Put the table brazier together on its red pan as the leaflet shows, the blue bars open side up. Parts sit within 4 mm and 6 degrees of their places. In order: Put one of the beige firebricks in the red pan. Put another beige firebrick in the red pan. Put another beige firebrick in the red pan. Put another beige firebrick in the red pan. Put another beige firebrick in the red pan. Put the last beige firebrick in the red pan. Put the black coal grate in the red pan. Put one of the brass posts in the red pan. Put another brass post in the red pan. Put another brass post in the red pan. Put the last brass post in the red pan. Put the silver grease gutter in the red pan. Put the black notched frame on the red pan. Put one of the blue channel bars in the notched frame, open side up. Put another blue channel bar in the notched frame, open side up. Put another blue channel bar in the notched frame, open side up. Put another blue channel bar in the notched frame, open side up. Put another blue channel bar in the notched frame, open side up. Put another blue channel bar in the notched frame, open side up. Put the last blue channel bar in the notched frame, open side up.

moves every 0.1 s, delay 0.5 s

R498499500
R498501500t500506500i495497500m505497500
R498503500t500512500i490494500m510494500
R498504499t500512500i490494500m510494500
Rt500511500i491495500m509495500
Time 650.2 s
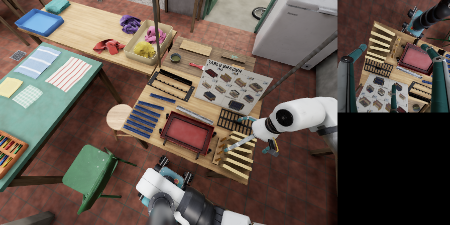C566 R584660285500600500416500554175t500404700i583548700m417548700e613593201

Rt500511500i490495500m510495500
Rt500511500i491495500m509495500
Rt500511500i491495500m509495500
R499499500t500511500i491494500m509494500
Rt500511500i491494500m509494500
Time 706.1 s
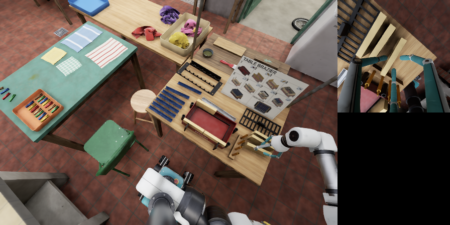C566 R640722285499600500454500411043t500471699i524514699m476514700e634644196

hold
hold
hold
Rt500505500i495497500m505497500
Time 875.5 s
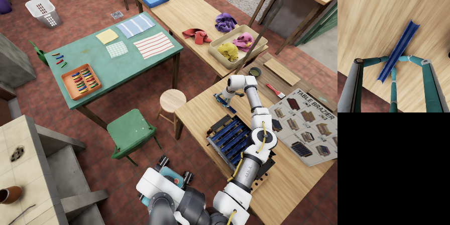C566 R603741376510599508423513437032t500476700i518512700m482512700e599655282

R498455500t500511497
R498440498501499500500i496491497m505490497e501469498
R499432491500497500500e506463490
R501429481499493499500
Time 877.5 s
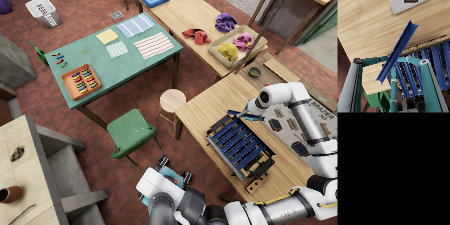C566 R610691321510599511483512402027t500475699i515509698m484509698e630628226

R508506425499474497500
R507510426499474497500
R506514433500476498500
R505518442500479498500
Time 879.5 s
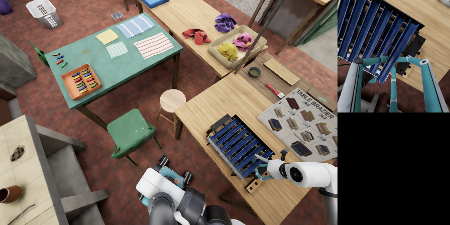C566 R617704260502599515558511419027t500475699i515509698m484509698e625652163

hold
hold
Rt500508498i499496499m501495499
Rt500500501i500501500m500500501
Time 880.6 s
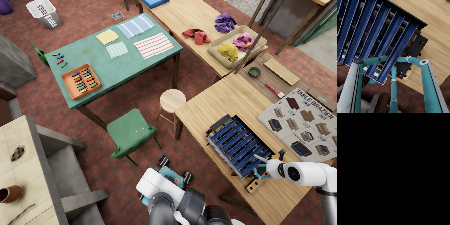C566 R618708260502599515558511419029t500473699i515510698m484510698e625653163

R499482499
R498468500
R498453500
R496442499t500501500i504503501m497502501
R494436497t500502500i505503501m496503501e503485511
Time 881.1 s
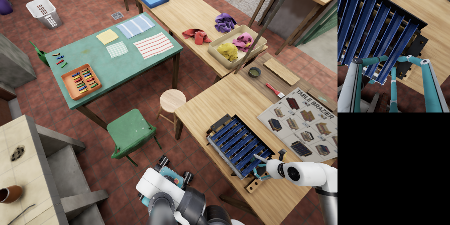C566 R618708260502599515558511419033t500472699i517510698m482510698e625653163

R490439494t500501500m496502501e502483510
R486446491
R487460491i501501500m499501500
R490476494m499501500
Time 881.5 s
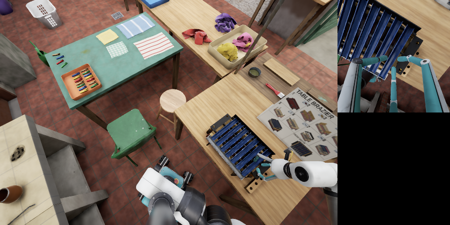C566 R618695260502599515558511419034t500472699i518510698m481511698e626650166

hold
R497496498
hold
hold
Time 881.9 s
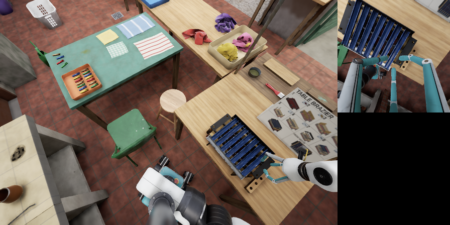C566 R615677258502599515558511419039t500473699i522513699m478513699e628645169

hold
hold
hold
hold
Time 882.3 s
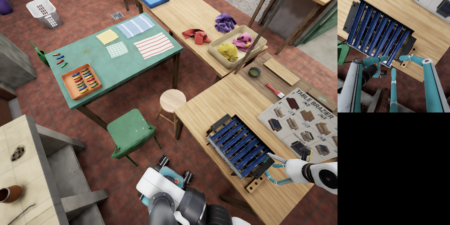C566 R615676257502599515558511419040t500473699i523513699m477513699e628645170

hold
hold
hold
hold
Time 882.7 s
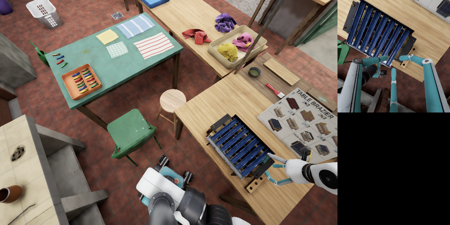C566 R615676257502599515558511419040t500473699i523513699m477513699e628645170

hold
hold
hold
hold
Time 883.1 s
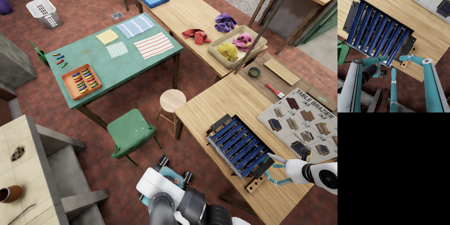C566 R615676257502599515558511419040t500473699i523513699m477513699e628645170

done
